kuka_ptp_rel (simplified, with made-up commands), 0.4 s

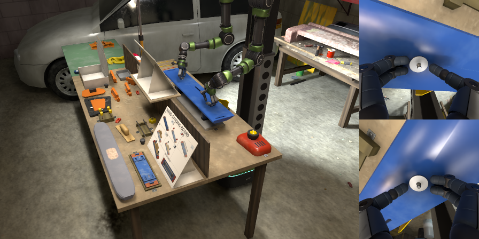R joints 10 -13 101 39 -69 113, 421 -205 117, 2 5 -100, -64 -76 -5, 40, tips 0 -29 129, 12 28 131, -12 28 131. L joints 18 -6 94 47 -94 83, 420 228 117, 2 -13 -99, 17 -98 13, 36, tips 0 27 129, 12 -26 130, -12 -27 130. Torso joints 837. Base. Camera 1305 1803 1154, -33 -77 -54, -92 40 -1

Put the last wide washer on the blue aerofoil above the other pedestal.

R: PTP_REL {A1 -0.01, A2 -0.09, A3 0.94, A4 -0.20, A5 -0.65, A6 0.58}
R: GRIP(42.4)
R: SET_thumb({thumb_x 0.0, thumb_y -0.5, thumb_z 1.1})
L: PTP_REL {A1 0.00, A2 -0.03, A3 0.90, A4 0.05, A5 -0.59, A6 0.64}
L: GRIP(47.0)
L: SET_thumb({thumb_x 0.0, thumb_y 1.1, thumb_z 0.6})
L: SET_index({index_x 0.0, index_y -2.5, index_z 0.7})
L: SET_middle({middle_x 0.0, middle_y -2.0, middle_z 0.3})
